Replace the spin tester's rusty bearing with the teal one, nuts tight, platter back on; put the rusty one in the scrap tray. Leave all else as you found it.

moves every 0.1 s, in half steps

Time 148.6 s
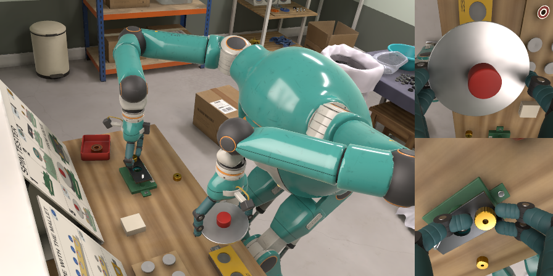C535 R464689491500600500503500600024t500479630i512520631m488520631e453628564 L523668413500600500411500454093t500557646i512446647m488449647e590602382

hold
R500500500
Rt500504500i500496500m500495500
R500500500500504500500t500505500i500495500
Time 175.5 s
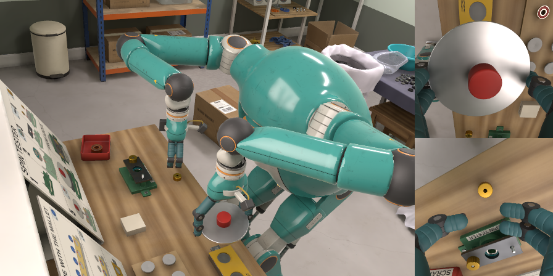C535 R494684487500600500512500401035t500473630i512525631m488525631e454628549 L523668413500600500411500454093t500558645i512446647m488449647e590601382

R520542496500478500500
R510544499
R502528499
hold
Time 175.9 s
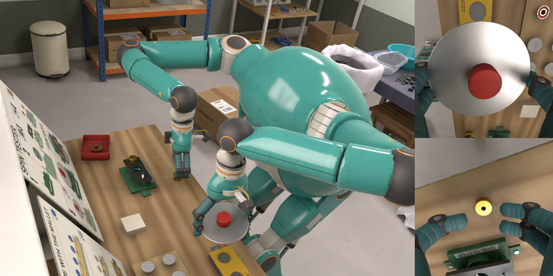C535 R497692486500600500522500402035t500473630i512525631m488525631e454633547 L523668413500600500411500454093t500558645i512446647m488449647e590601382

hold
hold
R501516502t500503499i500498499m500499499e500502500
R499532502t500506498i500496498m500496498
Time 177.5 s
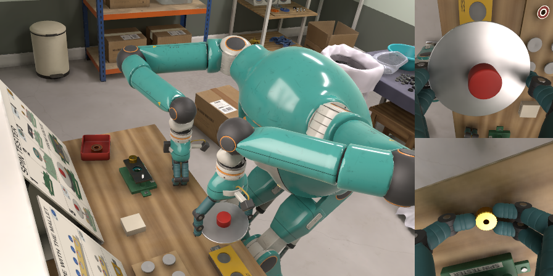C535 R497700487500600500522500402017t500483630i512517631m488517631e454637548 L523668413500600500411500454093t500558645i512446647m488449647e590602382

Rt500497500i500499500m500499500
Rt500500498i500499499m500498499
Rt500504496i500497497m500496497
R500498500t500507496i500495497m500495497
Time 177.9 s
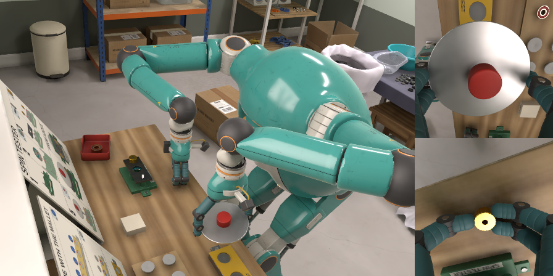C535 R497700487500600500522500402016t500482628i512516630m488516630e454637548 L523668413500600500411500454093t500558645i512446647m488449647e590602382

R500484500i500496498
R500464500t500507498i500494498m500494498
R498438499
R495424497500494500500
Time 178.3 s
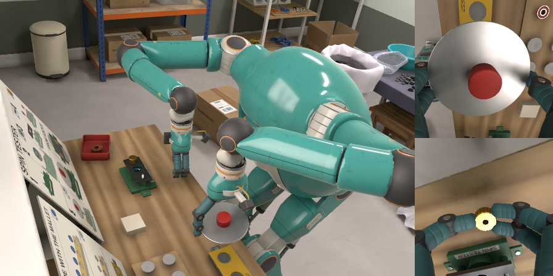C535 R496690486500600500522499402015t500483629i512516631m488516631e454633548 L523668413500600500411500454093t500558645i512446647m488449647e590602382

R488438493500466500500m500493497
R480464489502434499500
R478484488502414501500
R477494486501404502500e499494502
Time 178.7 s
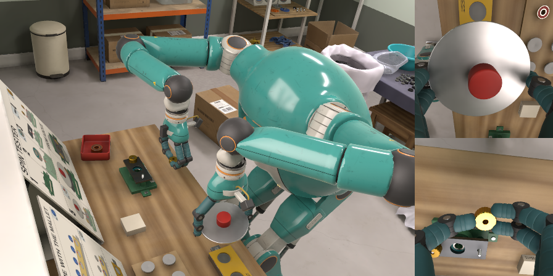C535 R492683484500600500566500425015t500483629i512516631m488516631e454628548 L523668413500600500411500454093t500558645i512446647m488449647e590602382

R475498486500398500500
R471498486500398500500
R471500486501398502500
R472500483501398502500
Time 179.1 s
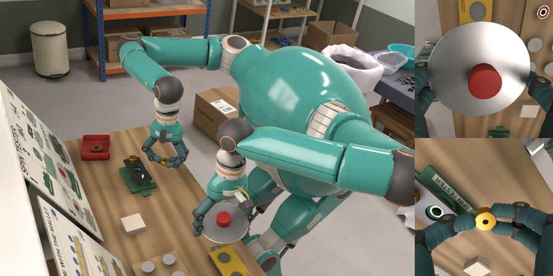C535 R486683481500600500600500491015t500483629i512516631m488516631e454629548 L523668413500600500411500454093t500558645i512446647m488449647e590601382

R472500483501396502500
R471500486500396500500e500498500
R471500486500398500500e500496500
R471500486501400502500e501500496
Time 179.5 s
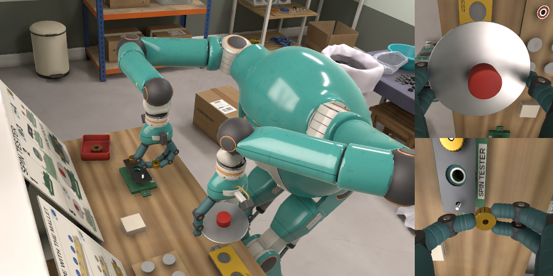C535 R480683477501600500578500562015t500483629i512516631m488516631e454629547 L523668413500600500411500454093t500558645i512446647m488449647e590601382

R472500483501398502500e502502491
R473500485500400500500e502502491
R478500488500404500500e501500496
R485502492501416502500
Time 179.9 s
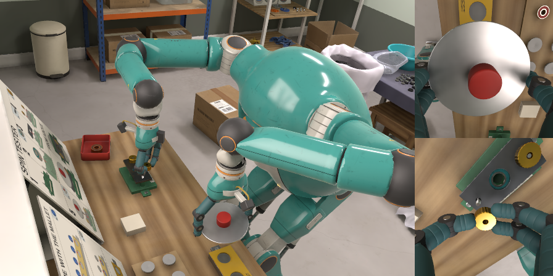C535 R475683474501600500518500598015t500483629i512516631m488516631e454629546 L523668413500600500411500454093t500558645i512446647m488449647e590602382

R487510491499446502500
R488518493500476500500
R493514498
hold
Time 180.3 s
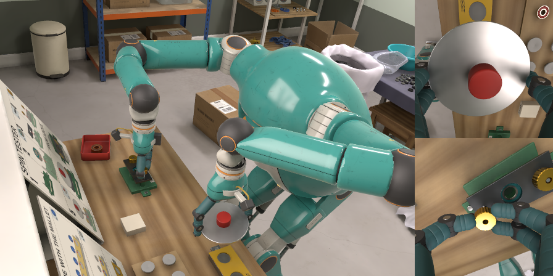C535 R473686473500600500500500600015t500483629i512516631m488516631e455631545 L523668413500600500411500454093t500558645i512446647m488449647e590602382

R500500500
hold
R500500500
R500504500
R500510500m500493496
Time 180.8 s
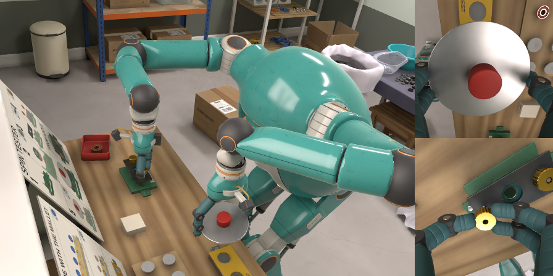C535 R473686473500600500500500600015t500483629i512516631m488516631e455631545 L523668413500600500411500454093t500558645i512446647m488449647e590602382

R500512500
R500510500
R500510500
R500510500
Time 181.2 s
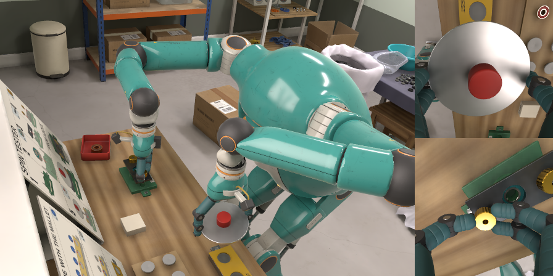C535 R473689473500600500500500600015t500483629i512516631m488516631e455633545 L523668413500600500411500454093t500558645i512446647m488449647e590602382

R500506500
hold
hold
R498502501498544501500
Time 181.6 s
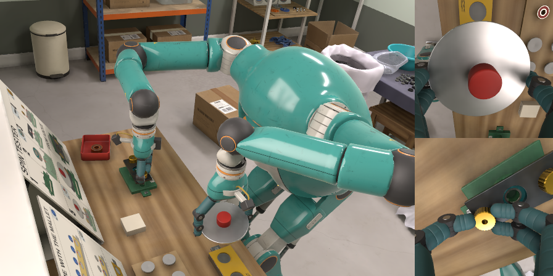C535 R473689473500600500500500600015t500483629i512515630m488516630e455633545 L523668413500600500411500454093t500558645i512446647m488449647e590601382

R498502501498590501500
R498502501499612498500e500500500
R498502501499616498500
R498502501498616501500
